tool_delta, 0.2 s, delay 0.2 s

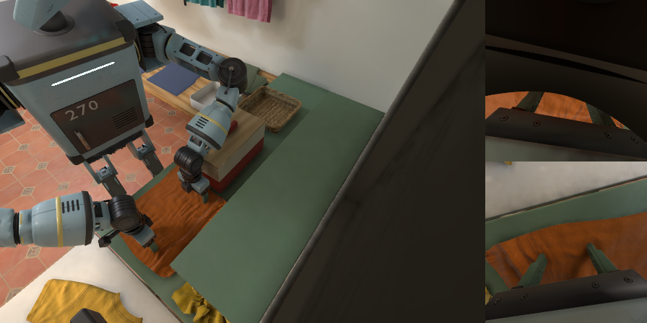R -311 802 307, 0 100 0, -79 0 61, 76. L -164 803 488, 0 100 -1, 80 0 -60, 75. Base. Camera 817, 1 78 63, 100 -1 0

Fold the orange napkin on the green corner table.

R500500503 L500500503 B500500500
